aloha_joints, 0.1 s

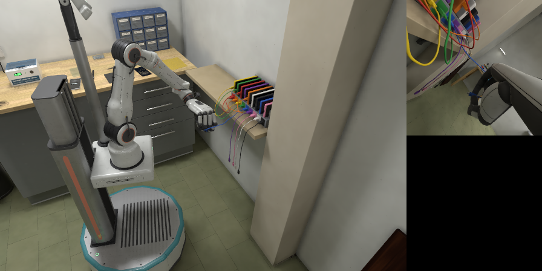R joints -40 12 126 -89 92 93, 487 68 851, 3 -47 -88, 63 -67 39, 0, tips 24 54 153, 26 76 156, 9 64 89, -15 60 80, -31 59 73. Torso joints 392. Base. Camera 271 -1059 1728, 13 78 -61, 98 -18 -1
[-0.697, 0.217, 2.205, -1.560, 1.598, 1.628, 0.00, 0.024, 0.054, 0.153, 0.026, 0.076, 0.156, 0.009, 0.064, 0.089, -0.015, 0.060, 0.080, -0.031, 0.059, 0.073, 0.392, 0.000, 0.000, 0.000]

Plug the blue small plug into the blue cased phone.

[-0.622, 0.083, 2.161, -1.460, 1.606, 1.656, 0.00, 0.027, 0.072, 0.144, 0.030, 0.059, 0.145, 0.009, 0.064, 0.089, -0.015, 0.061, 0.080, -0.030, 0.059, 0.073, 0.392, 0.000, 0.000, 0.000]
